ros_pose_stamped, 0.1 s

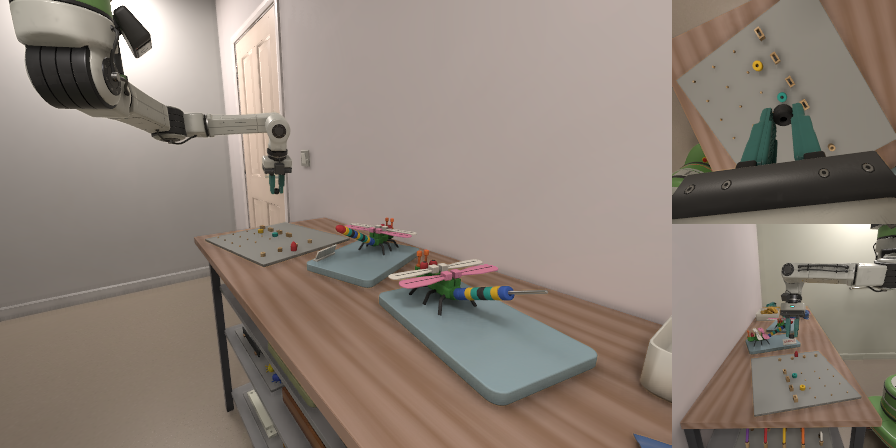R 881 137 194, 16 31 -94, 89 -45 0, 21. Base. Camera 178 -762 325, 73 64 -23, 65 -76 -1
pose: {position: {x: 0.8811, y: 0.1374, z: 0.1936}, orientation: {x: -0.838, y: -0.517, z: -0.150, w: 0.092}}
gripper: {position: 0.0213}
base: {forward: 0.0000, left: 0.0000, turn_left: 0.000}

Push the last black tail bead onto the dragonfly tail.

pose: {position: {x: 0.8810, y: 0.1359, z: 0.1936}, orientation: {x: -0.837, y: -0.517, z: -0.151, w: 0.095}}
gripper: {position: 0.0135}
base: {forward: -0.0043, left: -0.0295, turn_left: -0.062}
